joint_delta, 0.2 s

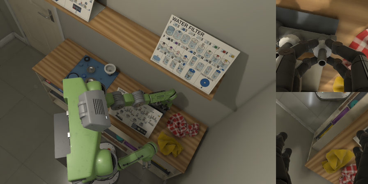R joints -11 -55 95 77 107 163 28, 362 -141 256, 0 0 -100, 0 100 0, 126, tips 18 -74 147, 18 74 147, -18 74 147, -18 -74 147. L joints 8 52 2 27 150 98 -73, 662 276 96, -1 0 -100, 81 -58 -1, 11, tips 20 13 145, 18 -14 146, -18 -11 145, -18 13 145. Torso joints 833. Base. Camera 91 -370 1775, 19 43 -88, 97 -20 12

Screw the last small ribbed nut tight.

R500500503497499501499500i500500500m500500500 L499500500505499502372489t498482491i501531483m501524488r501474487 T499 B500500500
